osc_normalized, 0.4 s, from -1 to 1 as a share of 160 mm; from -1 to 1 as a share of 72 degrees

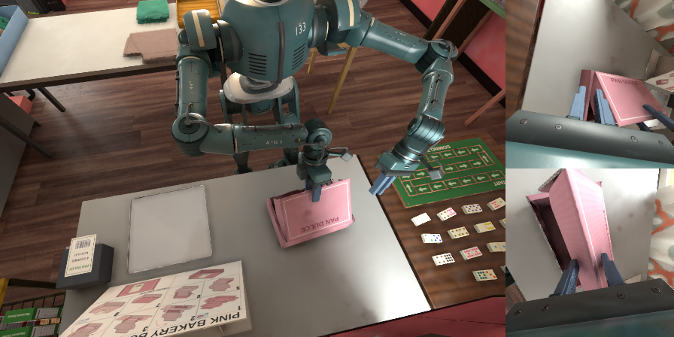R 493 7 174, 35 1 -94, 94 1 35, 40. L 540 194 181, 31 -40 -86, -3 -91 41, 16. Base. Camera 729 -234 831, -48 12 -87, 26 97 -1

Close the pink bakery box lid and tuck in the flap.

[0.000, 0.000, 0.000, 0.000, 0.000, 0.000, 0.30, 0.114, -0.469, 0.022, -0.054, 0.148, -0.043, 0.71, 0.000, 0.000, 0.000]
